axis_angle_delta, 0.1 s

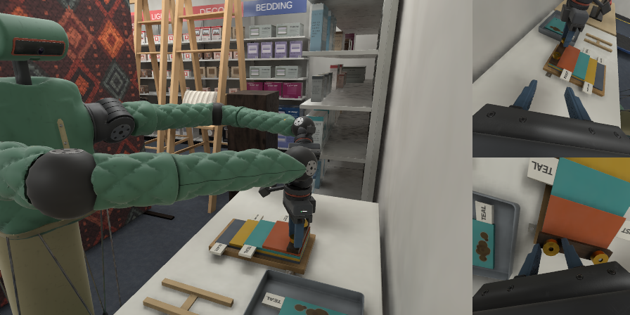R 784 350 80, 0 0 -100, -71 70 0, 41. L 672 606 159, 41 -67 -62, -85 -52 0, 55. Camera 1125 -296 530, -61 73 -30, 77 64 -1

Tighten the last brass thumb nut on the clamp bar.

right position: 0.1 0.0 0.0; rotation: -0.04 0.40 -0.92 0.1; gripper: 0.1
left position: 0.0 0.0 0.0
